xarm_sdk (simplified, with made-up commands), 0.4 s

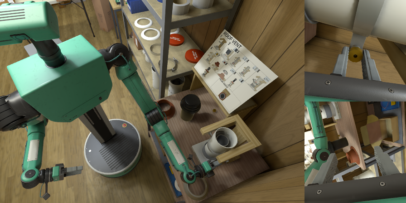R 287 -220 922, 38 81 -44, -22 -38 -90, 68. L 759 394 913, 34 94 0, -8 3 100, 24. Base. Camera 665 -17 1813, -43 35 -83, 65 76 -1
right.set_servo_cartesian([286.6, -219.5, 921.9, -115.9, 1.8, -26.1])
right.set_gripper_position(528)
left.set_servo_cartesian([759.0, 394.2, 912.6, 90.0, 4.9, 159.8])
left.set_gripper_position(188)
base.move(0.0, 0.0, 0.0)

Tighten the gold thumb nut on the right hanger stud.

right.set_servo_cartesian([286.6, -219.6, 921.9, -115.9, 1.8, -26.1])
left.set_servo_cartesian([758.5, 393.9, 911.6, 90.4, 5.8, 159.8])
left.set_gripper_position(296)
base.move(-0.1, 0.0, 0.0)
